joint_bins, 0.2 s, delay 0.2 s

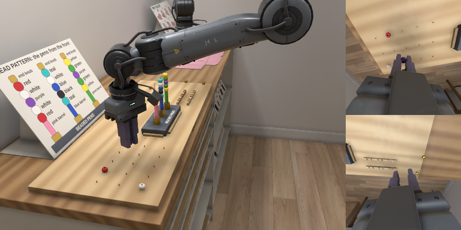R joints -2 48 -27 101 -70 -46 89, 300 -333 149, 0 0 -100, 22 -98 0, 26. L joints -13 -2 2 94 10 -80 -40, 340 263 100, 0 0 -100, -46 -89 0, 15. Torso joints 746. Base. Camera 65 935 502, 21 -88 -42, -98 -21 -4

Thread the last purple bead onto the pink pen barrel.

128 128 128 128 128 128 128 70 131 139 94 139 142 115 150 30 128 128 128 128
